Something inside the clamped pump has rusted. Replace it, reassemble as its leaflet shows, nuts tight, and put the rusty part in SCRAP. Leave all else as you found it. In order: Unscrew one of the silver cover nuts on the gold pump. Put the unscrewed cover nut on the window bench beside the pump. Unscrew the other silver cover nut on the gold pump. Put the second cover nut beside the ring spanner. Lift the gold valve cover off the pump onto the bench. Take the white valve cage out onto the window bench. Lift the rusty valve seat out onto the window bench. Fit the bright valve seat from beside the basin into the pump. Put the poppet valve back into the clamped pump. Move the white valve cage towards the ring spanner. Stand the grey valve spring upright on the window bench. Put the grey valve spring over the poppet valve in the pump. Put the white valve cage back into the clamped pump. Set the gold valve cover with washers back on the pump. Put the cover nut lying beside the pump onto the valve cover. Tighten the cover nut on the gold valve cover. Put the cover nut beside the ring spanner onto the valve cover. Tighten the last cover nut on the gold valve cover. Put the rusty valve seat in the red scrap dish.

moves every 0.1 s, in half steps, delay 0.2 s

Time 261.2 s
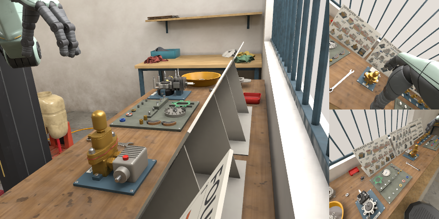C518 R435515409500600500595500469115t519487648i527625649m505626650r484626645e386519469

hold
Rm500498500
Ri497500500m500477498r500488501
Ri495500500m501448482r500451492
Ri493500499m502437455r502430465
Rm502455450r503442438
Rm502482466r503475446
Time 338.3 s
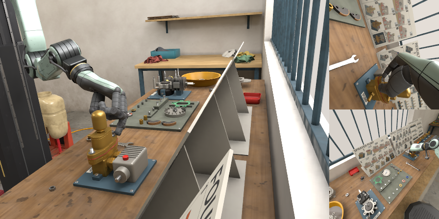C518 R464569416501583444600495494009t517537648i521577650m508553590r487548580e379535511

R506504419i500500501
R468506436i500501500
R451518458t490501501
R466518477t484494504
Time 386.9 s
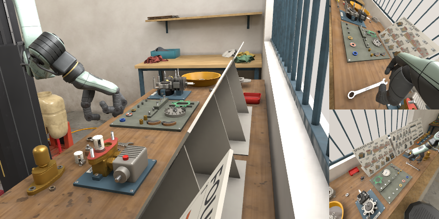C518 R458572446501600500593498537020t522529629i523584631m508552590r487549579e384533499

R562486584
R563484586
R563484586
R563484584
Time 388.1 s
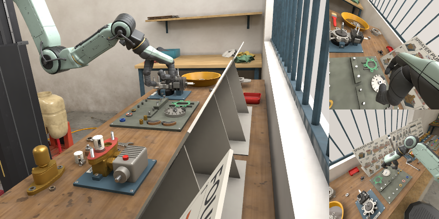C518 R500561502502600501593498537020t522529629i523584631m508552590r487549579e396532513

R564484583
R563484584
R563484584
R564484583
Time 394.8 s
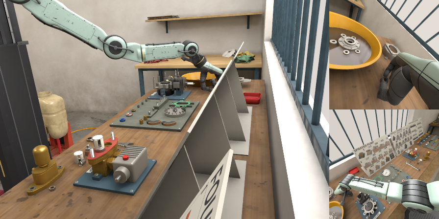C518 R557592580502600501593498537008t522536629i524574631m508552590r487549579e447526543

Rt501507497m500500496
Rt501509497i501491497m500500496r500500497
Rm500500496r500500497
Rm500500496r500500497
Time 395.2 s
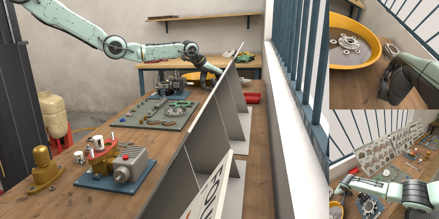C518 R557592580502600501593498537007t522536629i524573630m508552584r487549575e447526543

Rm500500496r500501497
Rm500500496r500501497
hold
Rm500501497r500501497
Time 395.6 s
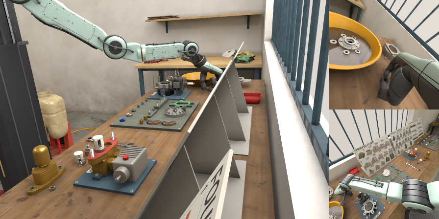C518 R557592580502600501593498537007t522536629i524572631m508552579r487550571e447526543

hold
hold
Rt502509496m500501499r500501499
R500496500
R500488500
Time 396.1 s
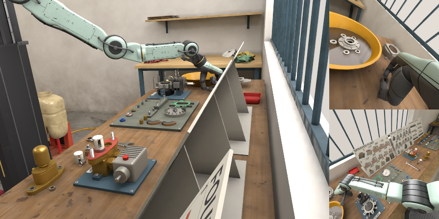C518 R557592580502600501593498537008t522536629i524572631m508553576r487551568e447526543

R500476500
R500468500
R500474500t500506497i501494497
R500488500t500503498i501496498
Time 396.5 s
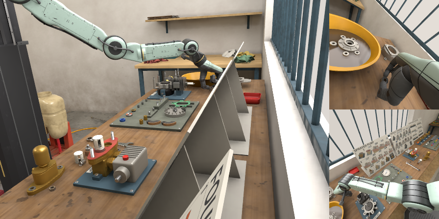C518 R557589580502600501593497537008t523536629i524572631m508554576r487551568e446527543

hold
Rm500500501
hold
hold
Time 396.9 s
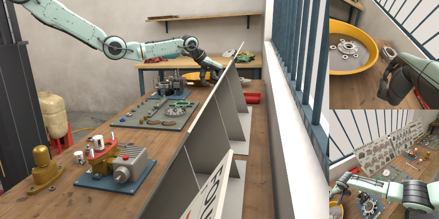C518 R557586580502600501593498537008t523536629i524572631m508554576r487551568e446527543

hold
R498498501
hold
hold
hold
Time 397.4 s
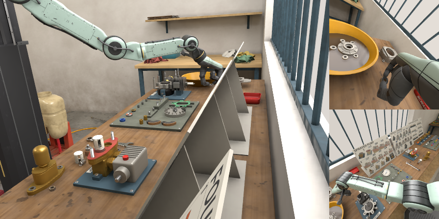C518 R557586580502600501593498537008t523536629i524572631m508554576r487551568e446527543

R500496500
R500486500e500486500
R500472500e500470500
R500458500e500460500
R498448501e500460500
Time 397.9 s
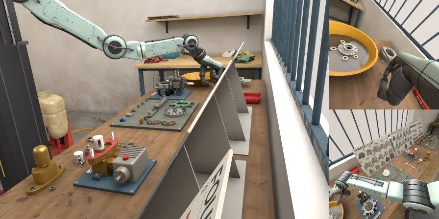C518 R557583580502600501593498537008t523536629i524572631m508554576r487551568e446524543

R500450500e500460500
R500458500e500462500
R500464500e500462500
R500464500e500462500
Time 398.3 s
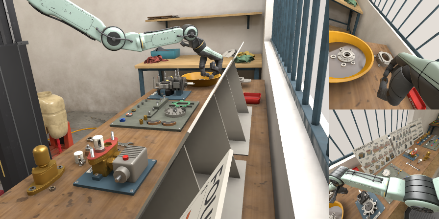C518 R557572580502600501593498537008t523536629i524572631m508554576r487551568e446515543

R500464500e500462500
R500460500e500462500
R500460500e499462498
R499462498e499462498
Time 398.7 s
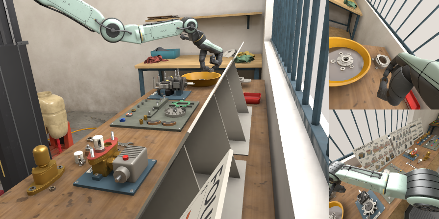C518 R557564580502600501593498537008t523536629i524572631m508554576r487551568e446507543

R499466498e499460498
R500472500e500458500
R500486500e500474500
R500496500
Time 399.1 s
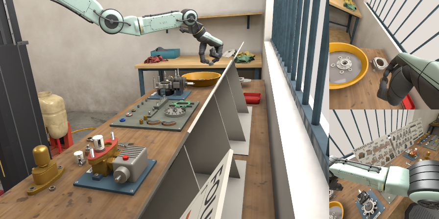C518 R557556580502600501593498537008t523536629i524572631m508554576r487551568e446498543

hold
hold
hold
R493498488
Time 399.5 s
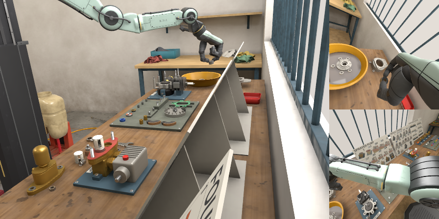C518 R557556580502600501593498537008t523536629i524573631m508554576r487551568e446497543

R484498472
R473502447
R461500425t500504498
R453502411500498500500t500505498i501494497
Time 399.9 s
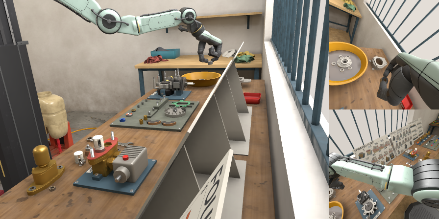C518 R554556574503600501593497537008t523536629i524573631m508554576r487551568e442503540

R451502406
R450502404t500507497i501493496m500500499
R451502406i501492496
R451502406t500508496i501491496
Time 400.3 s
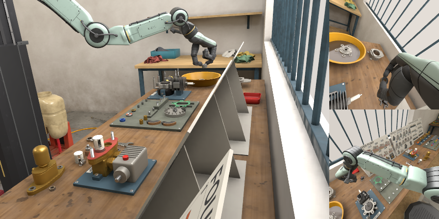C518 R543556554503600501593496537008t523536629i524572631m508554576r487551568e431515529

R450502404
R450502404
R450502404i502491495
R450502404
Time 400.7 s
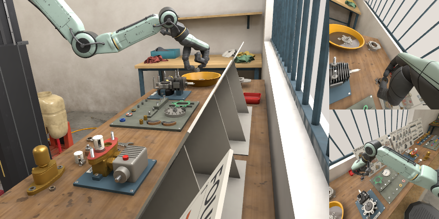C518 R532557533504600501593496537008t523536629i524572631m508554576r487551568e421522521

R452502405
R452500405
R450500404
R450502404
